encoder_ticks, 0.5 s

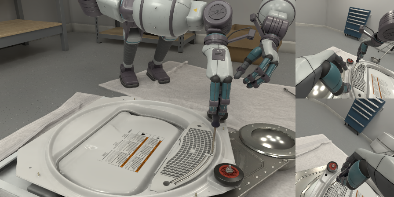R joints 99 21 -68 75 17 -80 85, 962 -96 268, 1 -1 -100, 85 -53 1, 14, tips 21 40 153, 33 76 154, 8 73 154. L joints 88 48 -70 93 70 -18 44, 824 97 283, -7 -71 -70, -100 9 0, 46, tips 21 -25 153, 34 -91 155, 9 -92 154. Torso joints 18. Camera 1542 -504 600, -86 30 -41, 33 94 0
3174,2292,1270,2898,2238,1134,3012,14,21,40,153,33,76,154,8,73,154,3049,2597,1256,3106,2847,1838,2546,46,21,-25,153,34,-91,155,9,-92,154,18

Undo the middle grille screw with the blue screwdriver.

3192,2392,1227,2930,2441,1461,2550,0,23,59,147,31,62,149,9,67,152,3049,2596,1255,3105,2849,1838,2545,47,22,-24,153,34,-91,155,9,-92,154,18
